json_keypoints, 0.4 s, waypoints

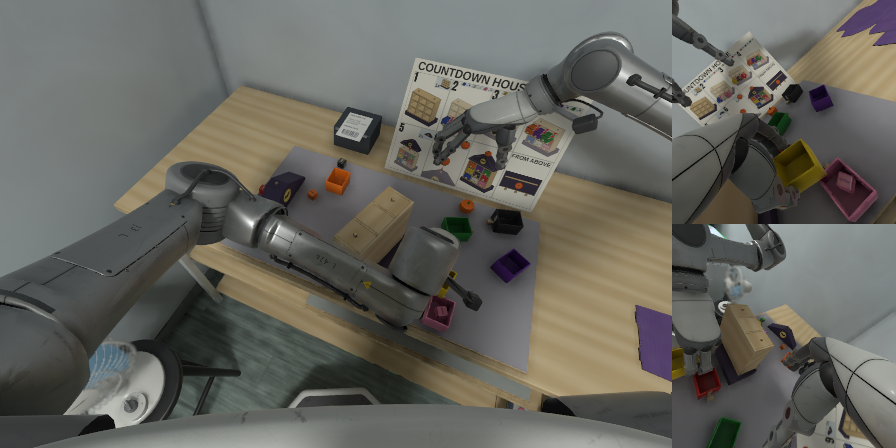R 573 -288 241, 0 0 -100, 26 96 0, 104, tips 9 -10 133, 25 112 135, 6 113 135, -11 113 131. L 402 -211 99, 0 1 -100, -79 62 1, 44, tips 13 -19 134, 26 -80 136, 7 -80 136, -11 -45 62. Base. Head -2 55. Camera 127 -5 687, 56 -2 -83, -3 -100 0
{"right": {"points": [573.1, -288.3, 361.2, 556.5, -347.8, 241.2, 589.0, -228.5, 241.3], "thumb": [8.7, -10.1, 133.0], "index": [24.9, 112.4, 134.9], "middle": [6.5, 112.8, 135.3], "ring": [-11.4, 113.2, 131.3]}, "left": {"points": [402.1, -212.3, 219.1, 376.5, -191.4, 99.4, 427.3, -231.1, 98.9], "thumb": [13.5, -19.5, 134.1], "index": [26.0, -80.1, 135.6], "middle": [7.1, -80.1, 135.6], "ring": [-10.7, -44.6, 62.3]}, "base": [0.0, 0.0, 0.000], "head": [-0.034, 0.969]}

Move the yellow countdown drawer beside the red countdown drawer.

{"right": {"points": [573.1, -288.7, 361.3, 556.5, -348.1, 241.2, 589.1, -228.8, 241.3], "thumb": [8.8, -9.9, 133.1], "index": [24.9, 112.2, 134.9], "middle": [6.5, 112.7, 135.4], "ring": [-11.4, 113.0, 131.4]}, "left": {"points": [432.6, -302.9, 199.9, 413.1, -287.2, 80.0, 452.1, -318.0, 79.9], "thumb": [15.5, -43.0, 129.1], "index": [24.6, -67.7, 133.3], "middle": [6.6, -67.8, 132.3], "ring": [-10.7, -46.4, 60.4]}}
